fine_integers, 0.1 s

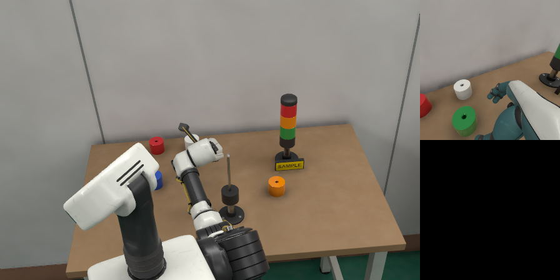R 719 -331 895, 53 27 -80, 44 -90 0, 70, tips 15 5 125, 23 90 125, 6 90 125, -10 41 66, -22 39 60. Base. Camera -586 60 2021, 75 -25 -61, -36 -93 -6
71864,-33086,89535,-27786,-6477,-9152,7008,1504,454,12454,2347,8972,12533,593,8953,12534,-992,4060,6587,-2167,3895,5972,0,0,0

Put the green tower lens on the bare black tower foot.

74209,-31513,89376,-26962,-7400,-9629,7032,1514,444,12442,2348,8997,12522,597,8928,12537,-1000,4092,6598,-2149,3900,5971,-10,3,5
